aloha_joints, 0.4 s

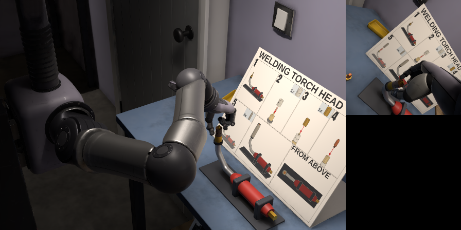R joints 147 70 48 134 78 69 -117, 430 -175 146, 0 0 -100, 100 0 0, 17, tips 12 18 105, 13 60 106, 5 36 62, -8 34 55. Torso joints 766. Base. Camera -160 -968 894, 40 71 -58, 87 -50 -1
[2.557, 1.222, 0.840, 2.332, 1.366, 1.202, -2.035, 0.22, 0.012, 0.018, 0.105, 0.013, 0.060, 0.106, 0.005, 0.036, 0.062, -0.008, 0.034, 0.055, 0.766, 0.000, 0.000, 0.000]

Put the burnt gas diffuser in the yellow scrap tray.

[2.557, 1.222, 0.840, 2.332, 1.367, 1.202, -2.035, 0.05, 0.012, 0.027, 0.105, 0.013, 0.049, 0.106, 0.005, 0.037, 0.061, -0.008, 0.034, 0.055, 0.766, 0.000, 0.000, 0.000]
